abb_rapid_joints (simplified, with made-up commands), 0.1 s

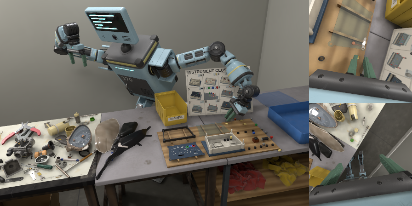R joints 149 40 -71 108 -57 115 -100, 393 -179 376, 0 0 -100, 0 -100 0, 110. L joints 88 126 -106 79 -33 78 -112, 62 677 57, 16 -49 -86, -67 -69 27, 19. Torso joints 327. Base. Camera 1243 1065 792, -70 -55 -46, -59 81 -7
T_ROB_R: MoveAbsJ [148.6,39.6,-71.1,108.2,-56.8,114.9,-100.4], v10, fine, tool0;
T_ROB_R: g_MoveTo 110.0;
T_ROB_L: MoveAbsJ [87.7,126.2,-105.8,78.5,-33.1,77.8,-111.6], v10, fine, tool0;
T_ROB_L: g_MoveTo 18.5;
Set_torso [326.7];
Set_base [0.0,0.0,0.0];

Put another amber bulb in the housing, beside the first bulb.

T_ROB_L: MoveAbsJ [94.5,122.0,-110.2,69.6,-31.6,88.1,-126.8], v400, fine, tool0;
